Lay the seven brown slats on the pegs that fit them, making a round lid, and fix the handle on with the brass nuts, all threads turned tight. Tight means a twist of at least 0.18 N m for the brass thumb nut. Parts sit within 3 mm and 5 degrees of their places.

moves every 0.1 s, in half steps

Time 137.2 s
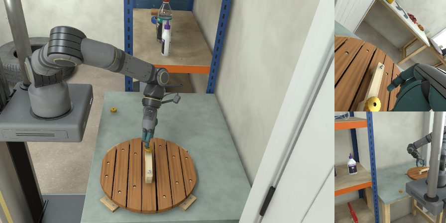C535 R498661434500600500484500401026t512512604i513565605m505537562e443576424

R499496502498368499500e409454484
R499498502500366500500
R497498500500366500500e393472476
R500498500500366500500
R500498500500366500500e389496473
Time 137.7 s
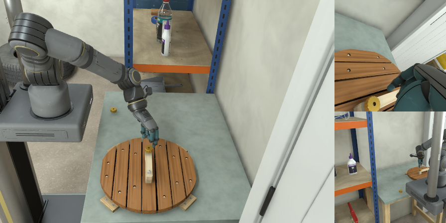C535 R497661434500600500569500428026t512512604i513565605m505537562e423569420

R500498500500368500500
R499500502500370500500e414516474
R498500503501382498500
R499500504502396497500
R499498504501410496500
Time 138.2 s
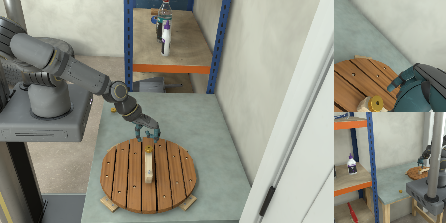C535 R496661435499600500600501502026t512512604i513565605m505537562e408570417

R501498506501432496500e462584438
R500500507500452497500e468588440
R496502512500470500500e475586451
R495506519500476503500e475634441
R497504518499482502500e470702437
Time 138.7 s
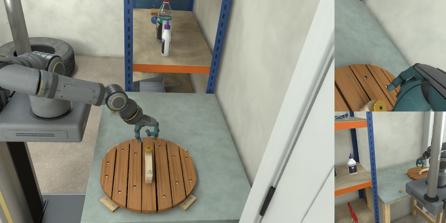C535 R496661437500600500595500530026t512512604i513565605m505537562e401587405

R499500504498492499500
R502496494
hold
hold
hold
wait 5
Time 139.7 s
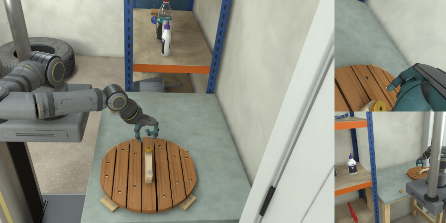C535 R496661437500600499594500534026t512512604i513565605m505537562e398608400

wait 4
R506502505498498499500
R515506517497496498500e517488498
R528512536493488492500e537480498
R540516563491480488500e563468500
R549520590489470482500e582458505
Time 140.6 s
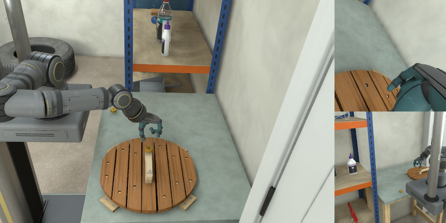C535 R500663443505600496592497540026t512512604i513565605m505537562e403606400

R552524620488458476500e603448513
R544526650491446473500e619442525
R528528677492432471500e630432541
R502528698496420472500e634428559
R468530710500408477500e634422582
